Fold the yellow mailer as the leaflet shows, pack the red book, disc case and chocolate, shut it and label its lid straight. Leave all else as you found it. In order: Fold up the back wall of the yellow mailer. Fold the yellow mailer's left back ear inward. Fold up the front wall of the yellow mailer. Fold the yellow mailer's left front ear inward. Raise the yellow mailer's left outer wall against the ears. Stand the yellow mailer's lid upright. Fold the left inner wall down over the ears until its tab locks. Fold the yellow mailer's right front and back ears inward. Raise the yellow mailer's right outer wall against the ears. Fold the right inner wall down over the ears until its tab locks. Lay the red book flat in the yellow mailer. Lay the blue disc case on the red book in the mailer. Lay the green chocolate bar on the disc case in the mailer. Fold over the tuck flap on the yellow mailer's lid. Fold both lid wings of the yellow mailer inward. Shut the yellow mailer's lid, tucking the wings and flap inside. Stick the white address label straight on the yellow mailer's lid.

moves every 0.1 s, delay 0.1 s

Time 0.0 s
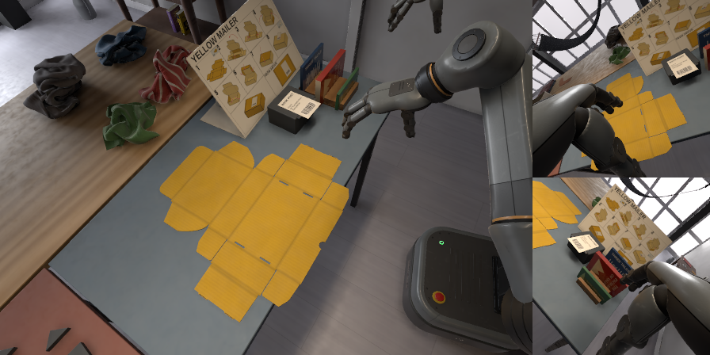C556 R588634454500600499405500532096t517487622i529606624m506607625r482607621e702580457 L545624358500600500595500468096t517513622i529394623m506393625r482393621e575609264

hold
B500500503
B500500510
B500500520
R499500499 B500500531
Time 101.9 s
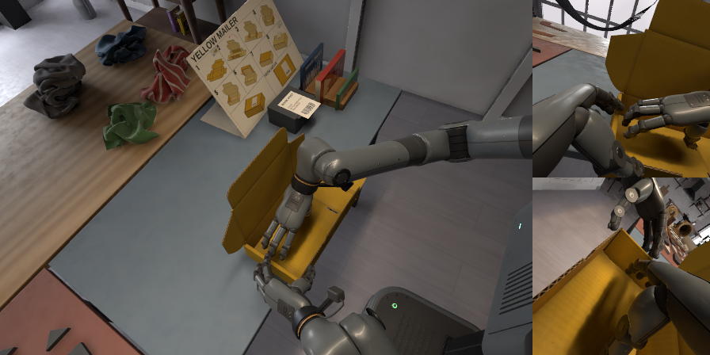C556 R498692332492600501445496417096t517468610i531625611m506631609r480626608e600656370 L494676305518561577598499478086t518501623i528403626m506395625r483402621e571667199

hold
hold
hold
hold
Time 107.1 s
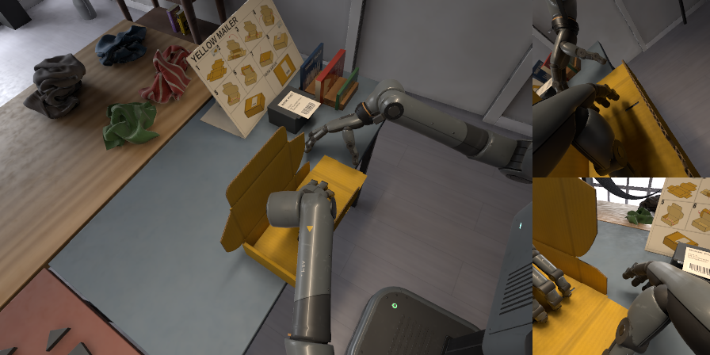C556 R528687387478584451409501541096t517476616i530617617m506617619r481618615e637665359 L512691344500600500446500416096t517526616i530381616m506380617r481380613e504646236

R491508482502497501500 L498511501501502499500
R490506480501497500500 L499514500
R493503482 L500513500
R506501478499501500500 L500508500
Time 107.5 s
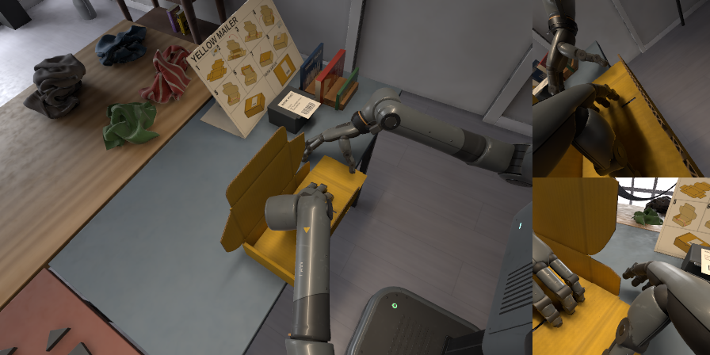C556 R524689380479585451408500538096t517476616i530617617m506617619r481618615e637666357 L512695344501600501445502417096t517527615i530381616m506380616r481380613e505647237

R519501474499503500500e521505475
R520501471499505500500 L500507500
R515501472499508500500 Lt500498500
R506501479499512500500 Lt500498501i500501500m500499500
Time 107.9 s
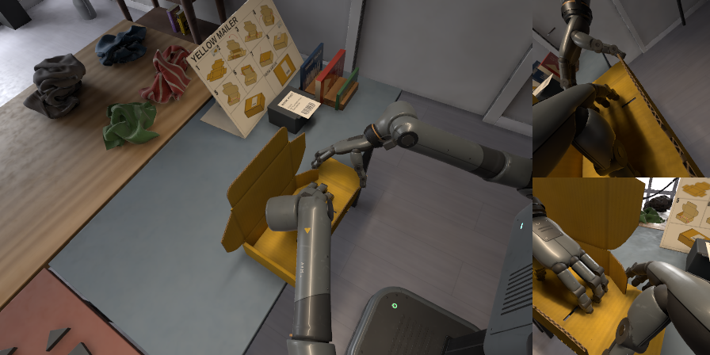C556 R531689368476584452410500544096t517476616i530618617m506617619r481618615e644668348 L512695345501600502445502417096t517528615i530381616m506380616r481380613e505647237

R499501486498515501500i500498501 Lt500494503i500503501m500501501
R497501493498510501500
Ri500498501
Ri500498501 Lt500494503
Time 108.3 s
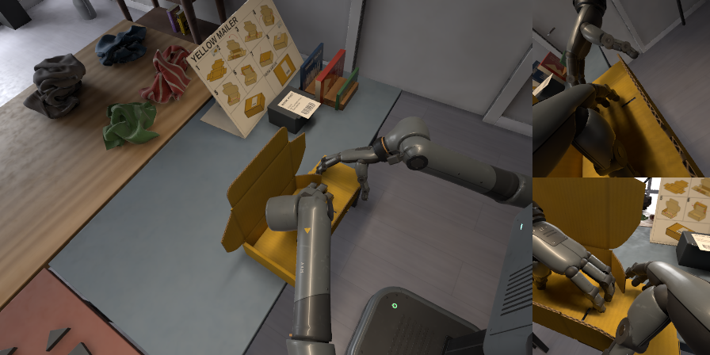C556 R532689363467583455419500559096t517476616i530617617m506617619r481618615e647670335 L512695345501600502445502417096t517527615i530384616m506380616r481380613e505647237

Ri500498501 Li500501501
Lt500493504
hold
R499500501t500506503m500494504r501494504 L499504499502500498500
R497500502t500511506m500488506r501488506 L498500497508500494500t500492504i500502501m500502502
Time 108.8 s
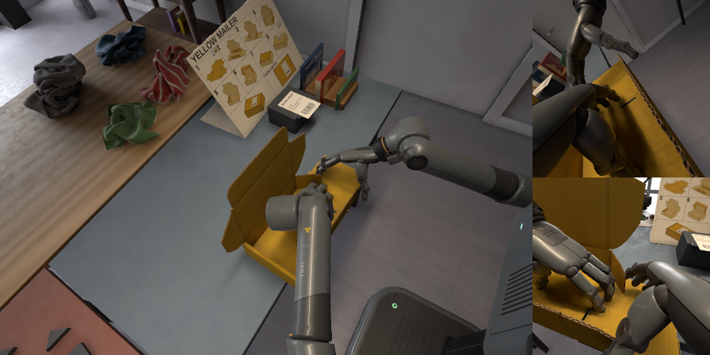C556 R532689363467583455419500558096t517477616i530617617m506617619r481618615e647670335 L512695345501600502445502417096t517526616i530384617m506380616r481380613e505647237

R495499503t500511505m500487505r501487506 L498497497513500490500t500491504i500502501m500502501
R494498502t500506502m500487502r501488503 L498495496515500489500t500501499i500496498m500499500
R494498501501501500500t500494497i500496502m500501499r500500501 L497496496515500489500m500498499
R493499500t500505501i499488504m500501499 L497497497514500490500
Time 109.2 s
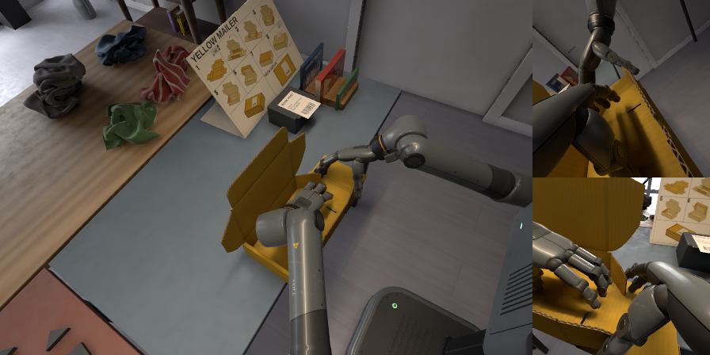C556 R530689364467583455419500559096t517487621i530616618m506602624r482603621e646670336 L512691344512597519446523419096t516527615i530383617m506381617r481380613e507649230

R492499499500501500500t500520505i499482506m500498501 L497498496512499491500i500499499
R492499498t500528506i499485504m500494501 L497499496512500491500
R491500497500501500500t501529503i499484505m500487502r500498500 L498500497510500492500t500499500
R490500496t502532501i498477504m500479499r501493500 L499504498506500495500t500498500
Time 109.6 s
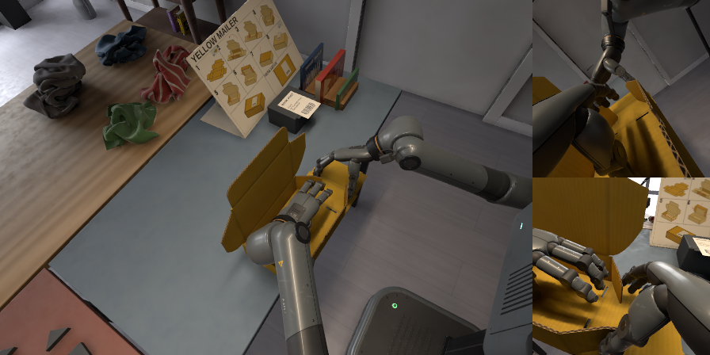C556 R527688363467583456420499560081t516503625i528600623m506600625r482608621e643671336 L511687343522591534449541424096t517528615i531381615m506380616r481380613e510652225

R490500495500502501500t501517501i499482502m500483499r501488500
R490500494500502501500t501504500i499490500m500491499r501485500
R491501494500503501500t500488500i501507500m500511501r500499500 L502507502
R492500494t500482499i501512500m500514501 Lt500501499
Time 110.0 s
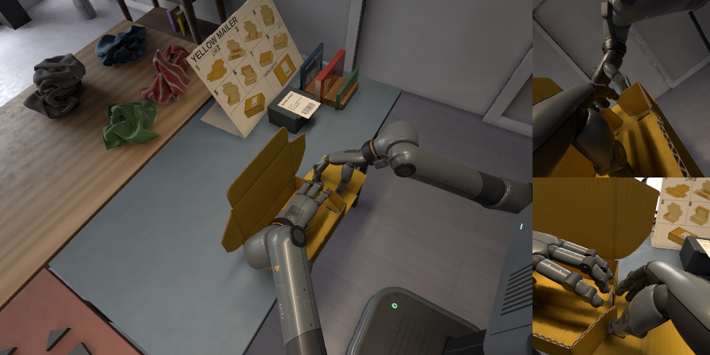C556 R523688361464583457422498562044t517522626i527581626m506583624r483593621e640672334 L510687342523591536450542424096t517525616i531381615m506380616r481380613e511652224

R493500493500502501500t500483499i501512499m500512500
R495500495t501487499i501507499m500506500 Lt500502499
R497501498500501500500t501491499i501505499
Rt502493499i500504499m500502500 Lt500502499
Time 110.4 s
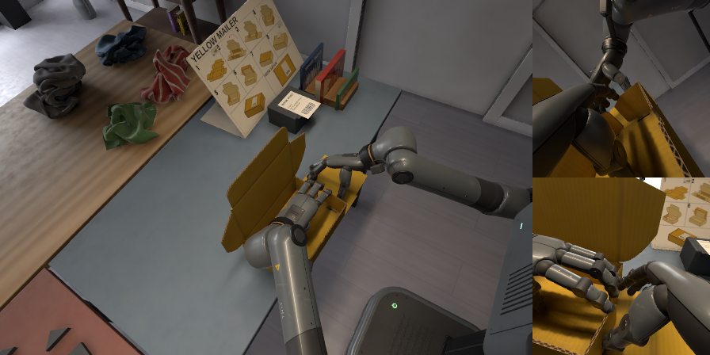C556 R521687358462583459424497564075t515504625i528594626m506597625r483599621e638673331 L511687343523591536450542425096t517526616i531381615m506380616r481380613e510652224

Rt502494499
R498501498i500503500
Rt501496500m500501500
L499507499
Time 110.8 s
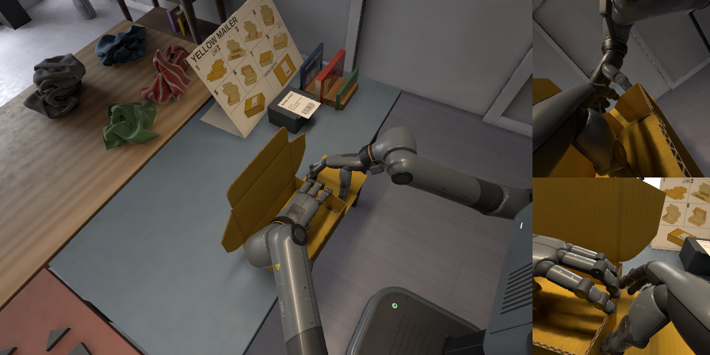C556 R521687358462583459424497565082t515499624i528597625m506598625r483599621e638673331 L511687343523590536450543425096t517528615i531381615m506380616r481380613e511653224

Rt502497500 Lt500499500
R499501500t502500500 L499501500500500500500
hold
hold
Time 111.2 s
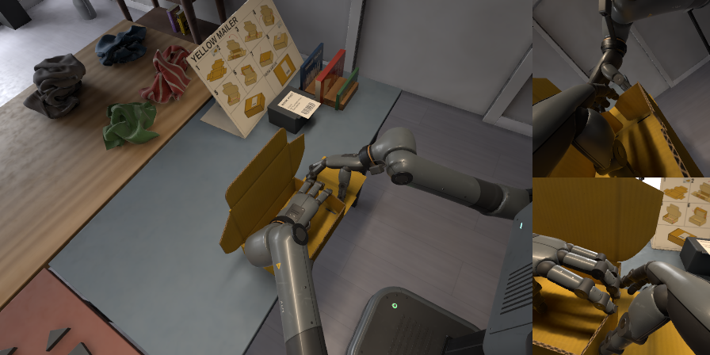C556 R520688358462583459424497565085t516497625i528598625m506599625r483599621e638673331 L511687343522591535449541424096t517524616i531381615m506380616r481380613e510652224

Rt500510501i498482501m500489501r501488502
Rt500525499i497470499m500465499r503463500 Lt500503498
R500500501i498474499
R500500501t501503499i501510499m500493500r501492500 L500501501t500504498
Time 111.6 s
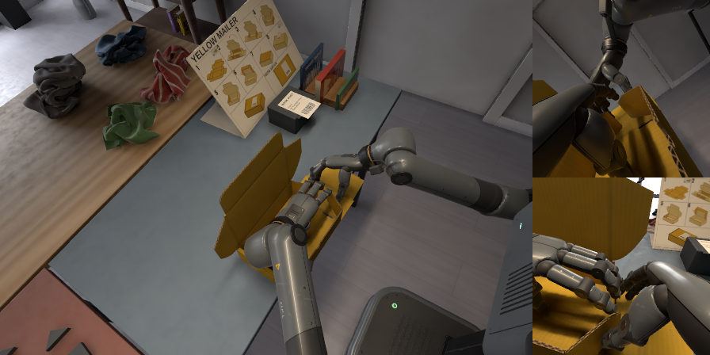C556 R520688358462583459424497565049t516511625i526577626m506577626r485576623e638673331 L511687343523591536450542425096t517525616i531381615m506380616r481380613e510652224

R500500499t501480500i502525500m500528500r497530499 L500502501501500499500
R498501497501501500500i502524499e501500501 L501505500503500498500
R497501496m500520498e502499502 L501509499502500498500
Rt500498499i500497500m500503499r500503499e501499502 L502513500495500502500t500502499
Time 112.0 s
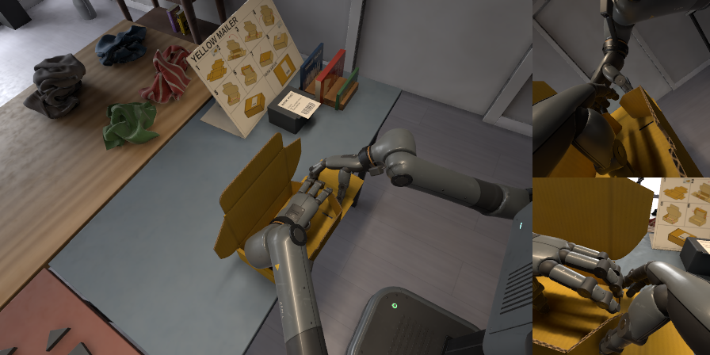C556 R520688358462583460424497565082t517498625i528597625m506596626r483596622e638673331 L511687343524590537450544425096t516527615i531381615m506380616r481380613e511653224

R498501499t500524499i497472500m500467499r503464499 L502517502490501505500
Rt500525499i497471500 L502517503489500507500t502502499
R497500500i498478499 L501516502490500507500t502501499
L499515501493499504500i499507504
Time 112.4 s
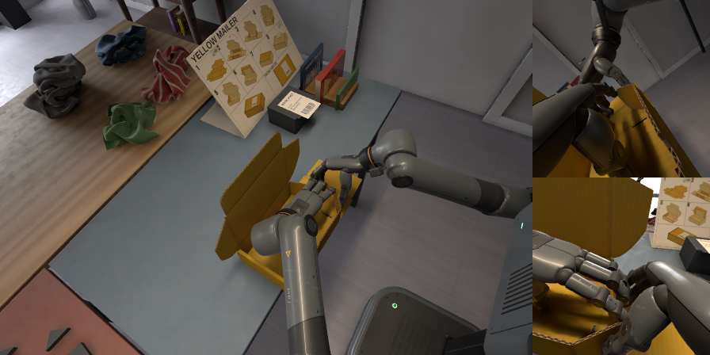C556 R521688358463583460424498565062t513498623i527584626m506569625r486566622e639673332 L512689344516596525446529421096t516529614i531374611m506380616r481380612e508650228

Li499510506r500500501
Rt505522501i499486499 Lt502500500i499512507
Li498514508
R500497503501500503500t505520501i499488500m500502501r500502501 Lt502501499i498515508r500501501
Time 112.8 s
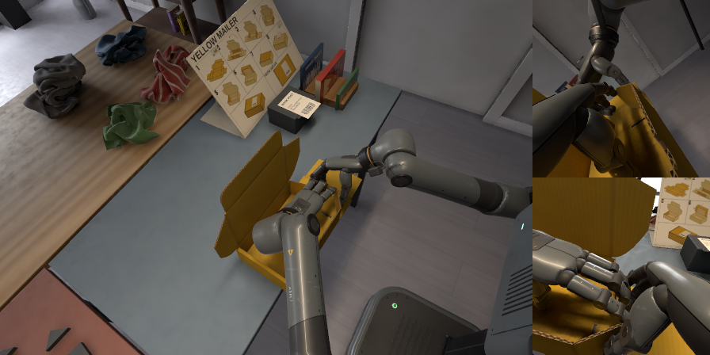C556 R520688358463583459424499565059t512499623i527583625m506565624r486562621e638673332 L512689344515596525446529421096t516529614i531373611m506380616r481380613e508650228

R511491517500498503500t505507501i500502500m500517502r498518502 L499514500t502502499i498517509
R520487527500497505500t505491499i502522497m500536500r496542499 L498514500t502502499i498518509
R523490525500498511500t503476494i503530493m500545494r496543496 Lt502502499i498520509
R521496515499500516500t501476494i503528491r497531494 Lt501502499i498522510r501506503
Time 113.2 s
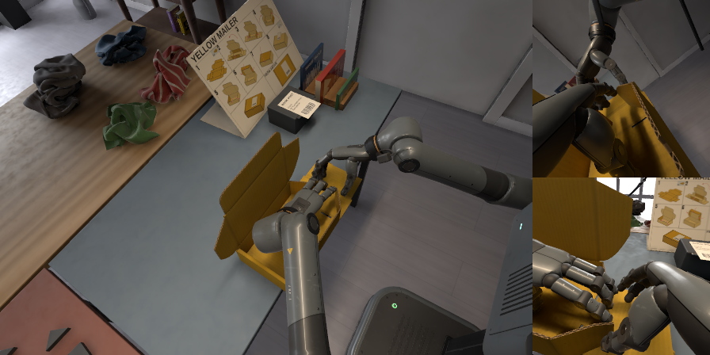C556 R526685365460581457422495563078t517498623i528596625m506589626r484590623e642671336 L512690345515596524446529421096t517531612i531373611m506380616r481378612e508650229

R518498509498501517500t500484494i502515494m500517495r499515495 L500509496496500502500i498516507
R515498508498500517500m500509497r499511496 L498507496t501502499i501494498
R514498509498500517500m500505498 Li501489496
R515500509498500516500 Li501490496
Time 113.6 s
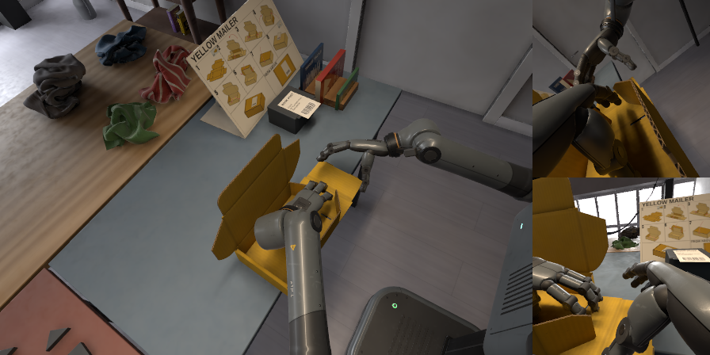C556 R533683369441567455426477563096t517477617i530617617m506616619r481615616e656667333 L512692345513597520446524419096t517533611i530389619m506380616r481382614e507650230

R516500508498500516500r500501499
R515504509498500516500i500499500e521484511
R513513510498501514500e506497498 Li500499499r500499500
R512519510499500514500e488512478 Lt500501499
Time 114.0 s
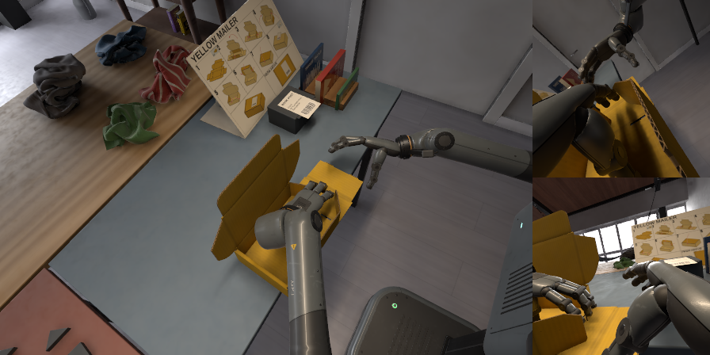C556 R540684374426549454434462565096t517477617i530616617m506618618r481617615e667659337 L512692345512597519446523419096t517533611i530382616m506380616r481382614e507650230

R513523509500499515500
R512526509501499516500
R499518510501500511500
R485506511500500504500
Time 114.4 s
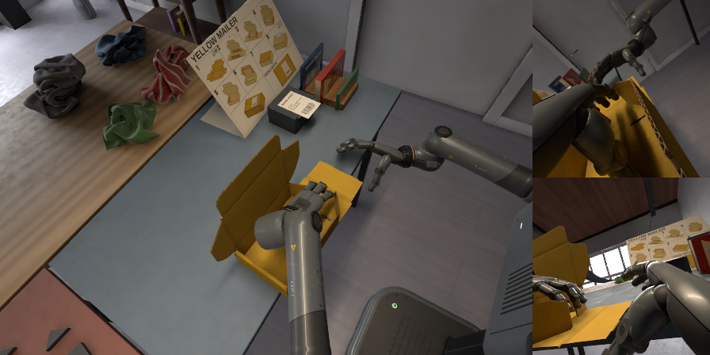C556 R545694378417532454444449565096t517477617i530616617m506618618r481617615e658666326 L512692344513597519446523419096t516534610i531381615m506380616r481380614e507650230

R478501511 Lr500500499
R479499510
R486486504 L499504499
R491472498
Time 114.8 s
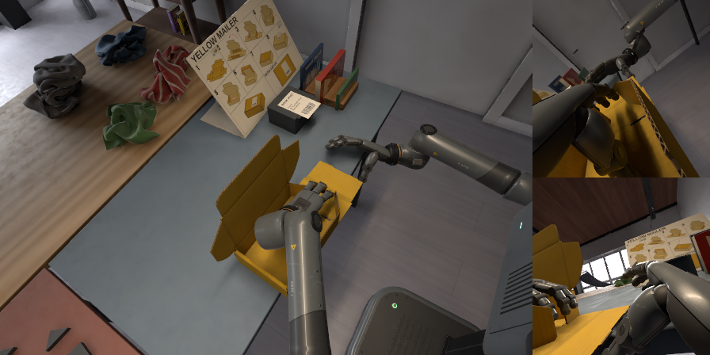C556 R536693382417530453444448565096t517477617i530616617m506618618r481617615e650670330 L512692344513597519446523419096t516534610i531381615m506380616r481380613e507650230

R490466494e513494508
R484466492499501499500e512494513
R478475492496502495500e513490524
R474485492492504491500e516483539
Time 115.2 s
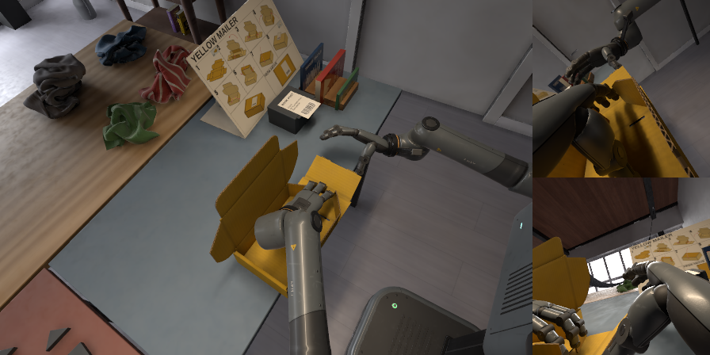C556 R532680380417531453444449565096t516476616i530616617m506618618r481617615e654667335 L512692344512597519446523419096t516535609i531381615m506380616r481380613e507650230

R477492493491505491500t502501500e509486532
R483492493493504494500e497499508
R485492494494504494500e483514482
R487497495494505493500t503500500 L500501497505500496500
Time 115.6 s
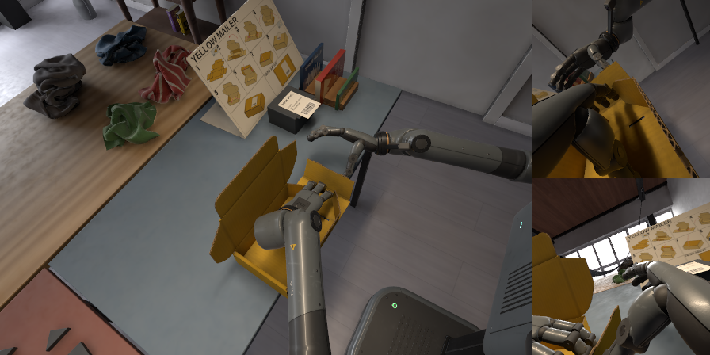C556 R523675377419536454442463573096t516477616i530616617m506618618r481617615e657663346 L512692345512597519446523419096t516535609i531381615m506380616r481380613e507650230

R491503496494505492500t503499500 L498497495511500492500
R494506496494505491500 L497495494515499489500
R494507495494505491500t502498500 L496495493517499488500
R494507495494505491500e485507481 L495495492517499487500
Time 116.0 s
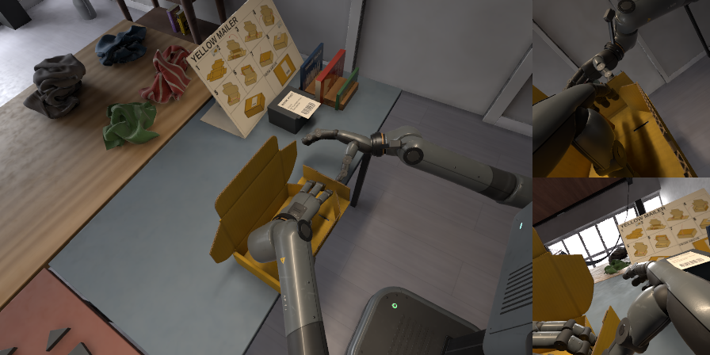C556 R519676375421542455443478579096t517477617i530616617m506618618r481617615e648670333 L511688343522592534449540424096t515535609i531381615m506380616r481380613e509652226

R494507495495505491500e490504490 L495497493517499487500
R496506496496504493500e493502493 L497499495514499490500
L498504497508500494500t503500501
hold
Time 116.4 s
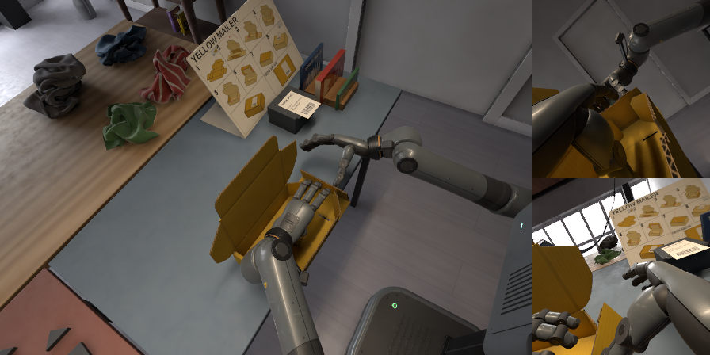C556 R517678373424548457446489584096t518476617i530616617m506618618r481617615e643672328 L510684342532580551456560433096t515535609i531381615m506380616r481380613e515656221

Rt501500499 L500508500502500497500
hold
Rt500500499
R504499505t499504502i499496503m500494504r501494504 Lt503500501
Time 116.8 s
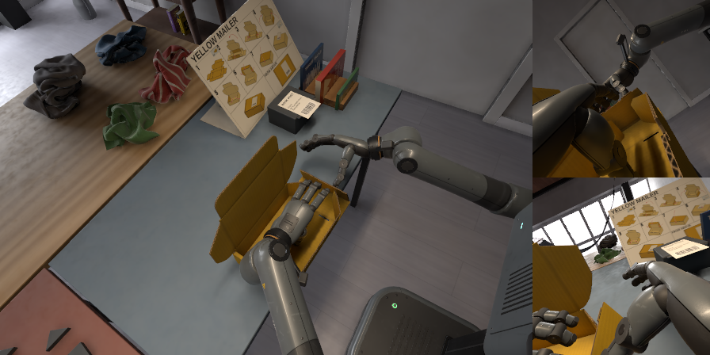C556 R518678373424548457446490584096t518478617i530616617m506618618r481617615e643672328 L510684342532580551456560433096t515535609i531381615m506380616r481380613e515656221

R514496514t499509505i499490506m500489506r501489506
R517494515501500497500t499512506i499489506m500488505r501488505
R513493508503498493500t500508504i499487505m500488503r501488503 L502508500
R508493502505496490500t500502501i499493503m500496501r501492501
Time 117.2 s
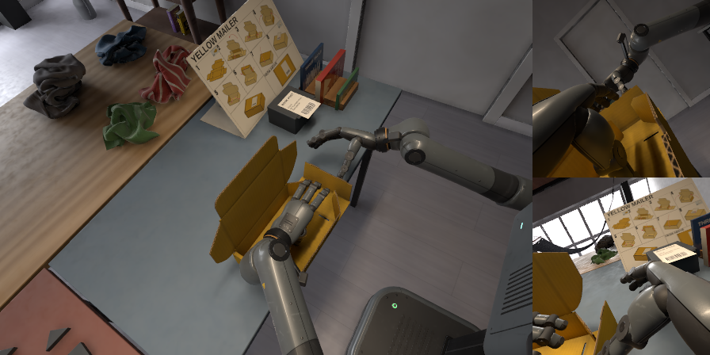C556 R523676378425551457445490583096t517486621i529606623m506607624r482606620e647670331 L510684342532580551456560433096t516535609i531381615m506380616r481380613e515656221

R506493501506495489500t500503501i500499501m500495501
R503493498506495489500t500503501i500497500m500497500 L500506499502500498500t503500501
R500491493506495489500i500497500 L498504498501500498500
R497490490506495490500i500498500 L496501497500500499500
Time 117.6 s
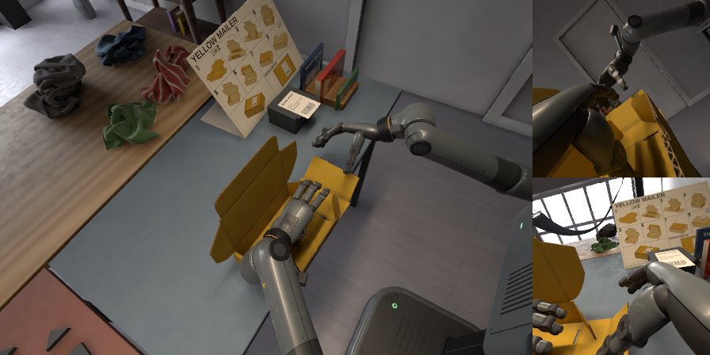C556 R526673377438566457438493578093t517490623i528599626m506600625r483600621e649669338 L509684341532580550456559433096t516534610i531381615m506380616r481380613e515656221

R497490489507495489500t500503501i500504499 L494499496499500499500
R496493487508495489500t500509502i500502499m500498500 L494498495499500500500
R495498487509495489500t500502500i500504498m500499500 L494499494499500501500t500503498
R494501487510495489500t500507501i500499500m500497500 L495500494498500501500t499499501
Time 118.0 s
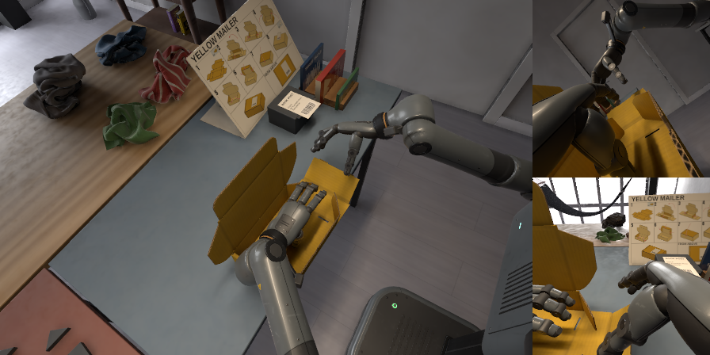C556 R526670373451578461432494573089t517494624i528598626m506600624r483600621e645668346 L507684340532582548455558431096t519532612i531381615m506380616r481380613e514655221

R494502487510495489500t500497499i500501499m500501500 L495501495498500501500t498496502
R494502487510495489500 L495501495498500502500t498496502
R494502487510495489500 L495501494498500502500t499497502
R495504488508497492500i500501500 L497504496498501501500
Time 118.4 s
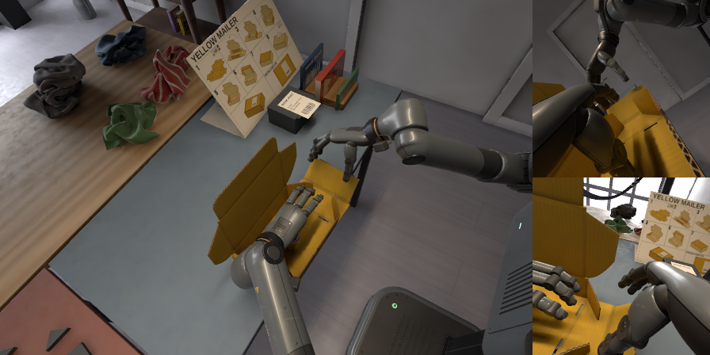C556 R524671367470591472425495566087t517495624i528598625m506599624r483600621e639668353 L505684337529584545454554429096t517529614i531381615m506380616r481380613e513654219

R496507492 L499508498498501501500t500499501
R496509495501500500500 L501510500t500499500
R496509495500501500500 L501514500499500501500
R497508496500501500500 L500516500t500498501
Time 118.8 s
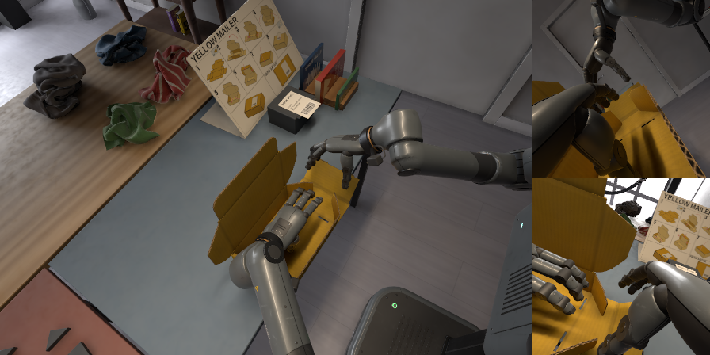C556 R522674363475594477424495565089t517494624i528599625m506600624r483600621e635668355 L504685336528586542452550428096t517528615i531381615m506380616r481380613e512653219

R497505499
L501515501
Lt500499500
R497500501 L499514499
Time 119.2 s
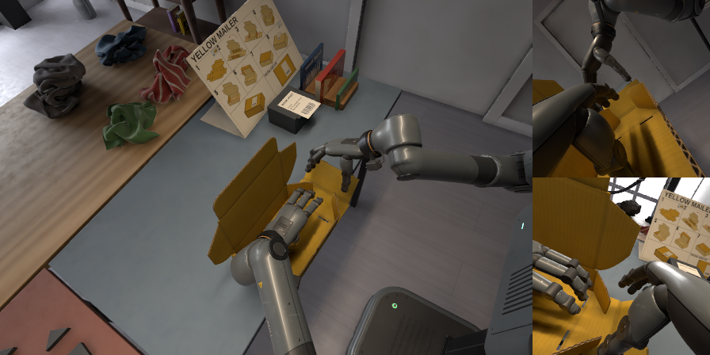C556 R522676362474594478424495565089t517494624i528599625m506600624r483600621e635668354 L504686337525588540451547427096t517528615i531381615m506380616r481380613e511652219

R495509499 L499514498504500496500
R493527497500500500500
R491532495497500503500
R489522491492499507500 L502514501
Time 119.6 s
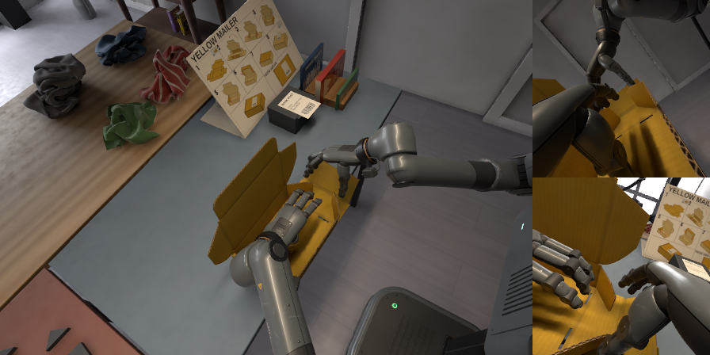C556 R520683361474594477424495565089t517494624i528599625m506600624r483600621e636669352 L504686336525588539452547426096t517525616i531381615m506380616r481380613e511652219

R489512490488499508500
R488508489486499508500 Lt499502499
R489506489490500507500
R492503491
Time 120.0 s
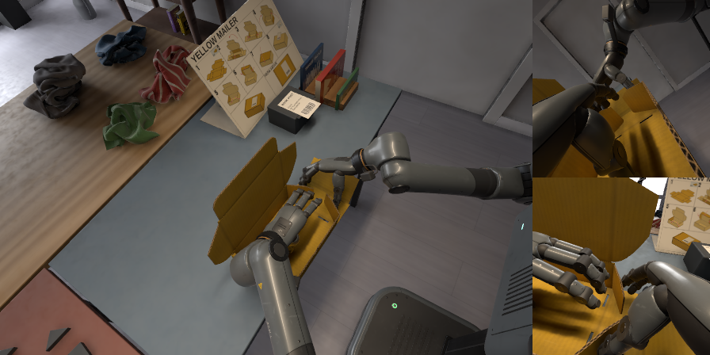C556 R516687355464585461424497565089t517494623i528599625m506600624r483600621e638670347 L504686336525588539452547426096t517526616i531381615m506380616r481380613e511652219

R493502491499501501500
R492502491
R493502493
hold
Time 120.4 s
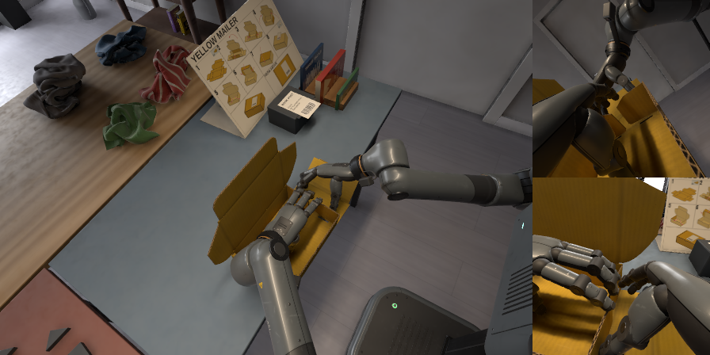C556 R514687352461583460425496566088t516494624i528599625m506600624r483600621e637671343 L504686336525588539452547426096t517526615i531381615m506380616r481380613e511652219

Rt502499500i500500499
hold
Rt503499500
L501516501501501498500
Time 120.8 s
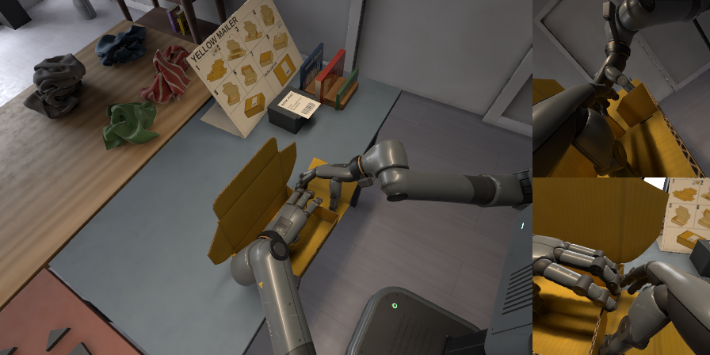C556 R513687351461583460425497566089t516494624i528599624m506600624r483600621e637671343 L504686336525588539452547426096t517526615i531381615m506380616r481380613e511652219

R497501498 L503520503494501503500
Ri500500501 L504523504490501506500
R497501498500501500500t503499500 L504523504489501507500t500501499
L503520503492501505500
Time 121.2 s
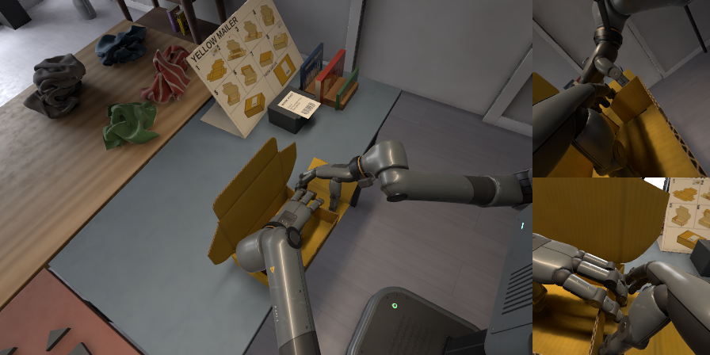C556 R513687351461583460425496566089t516494624i528599625m506600624r483600621e637671343 L505690337516596525447529420096t517526615i531381615m506380616r481380613e508649222

L501515500
R498501498t503499500
hold
hold
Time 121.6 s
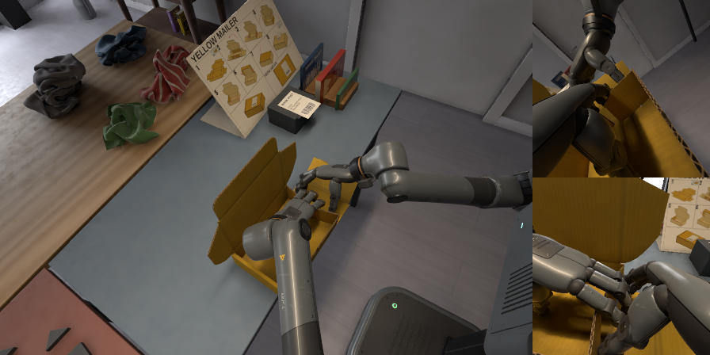C556 R513687351461583461426496567089t517494624i528600625m506600624r483600621e637671342 L506691338511598517446520418096t517527615i531381615m506380616r481380613e506648225

Rt503499500
R500499502t503495499i500503500m500503500r500503500
R512490516502497499500t503489497i501509497m500509499r499508499
R522480530502495500500t502482492i502516493m500514496r499514496 Lt499500500
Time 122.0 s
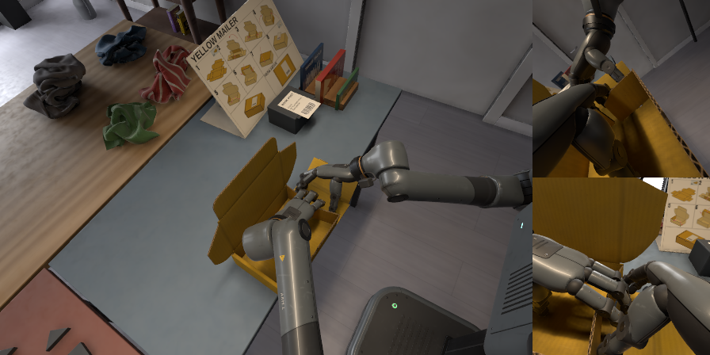C556 R514687352461583460425496566093t518492623i529602625m506601625r482602621e637671342 L506691338511598518446521419096t517527615i531381615m506380616r481380613e506648225

R517479535497495505500t499483492i502515492m500515494r499512495
R508481535491495510500t498491495i501509495r499509495 L499511499r500500501
R503484531489494512500t498498498 Lt500499500
R502490526489493513500t498500500 Li500500501
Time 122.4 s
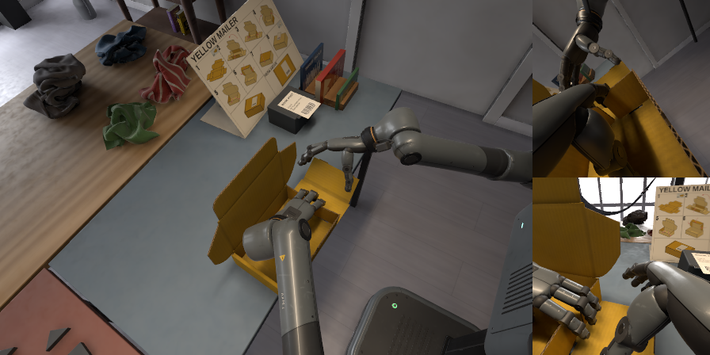C556 R521677367456576452421493560096t518476617i530617617m506617619r481616616e645666353 L506691338511598518446521419096t516528615i531381615m506380616r481379613e506648225

R503497521489491513500 L499511498t500499501
R503503517490489512500r500501500
R503505516491489512500 Lr500501500
R503505514491489511500 Lt500499500i500502500
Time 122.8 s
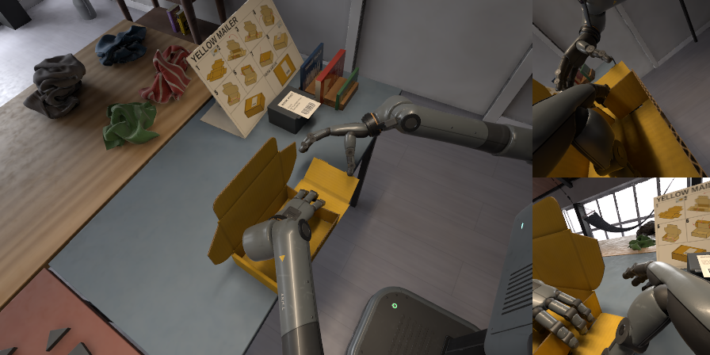C556 R522676375452558434414485550096t517476617i530617617m506618618r481617615e650659362 L506691338511598518446521419096t517527615i531380615m506380616r481379613e506648225

R503505513490489511500 Lt500499500
R502507513491491512500 Lr500501500
R501516511494499510500
R499526506497508506500 L498510497
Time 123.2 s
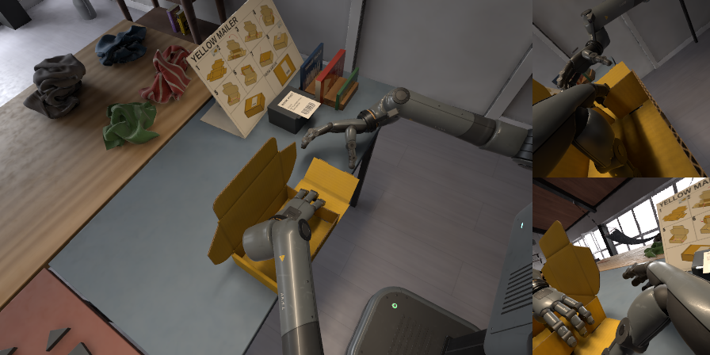C556 R524678381452540422412475541096t517476617i530617617m506618618r481618615e644661363 L506692338511598518446522419096t517528614i530382615m506380616r481380613e506648225

R497529500499514503500 Lt500499500i500500501
R493527494500515501500
R485517484501509500500 Lt500501499r500500501
R481507478500503500500 Lt500502498
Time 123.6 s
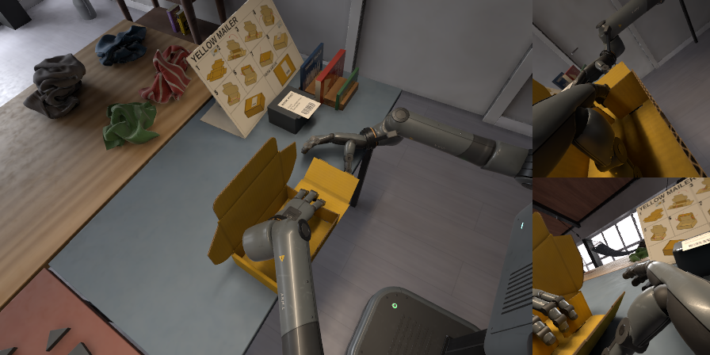C556 R522689380437536431422473557096t517476617i530617617m506618618r481618615e644666353 L506692338511598519446522419096t517528614i531381615m506380616r481381613e506648225

R487503485500501500500 Lt500504498
hold
Lt499505497
Lt499505497
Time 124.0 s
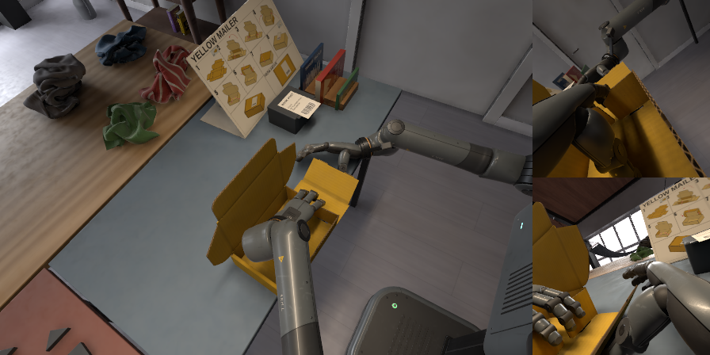C556 R518690375436536432423472558096t517476617i530617617m506618618r481618615e643668350 L506692338512597519446523419096t516530613i531381616m506380616r481380613e506648225

Lr500501500
R498500500
R498501500 Lt500502499i500502500
R498501500
